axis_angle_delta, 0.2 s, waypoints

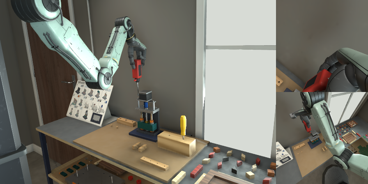R 691 214 440, -2 -2 -100, 98 18 -3, 36, tips 19 27 148, 31 82 150, 8 83 150, -14 52 68. Base. Camera -233 -786 641, 66 71 -26, 72 -69 -6

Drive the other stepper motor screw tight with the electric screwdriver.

position: 0.0 0.1 -0.3; rotation: 0.10 -0.38 0.92 0.5; gripper: 2.1; thumb: 0.3 3.2 -1.0; index: -0.2 -1.6 -0.5; middle: 0.0 -1.6 -0.6; ring: 0.0 -0.1 0.0
base: 0.0 0.0 0.0
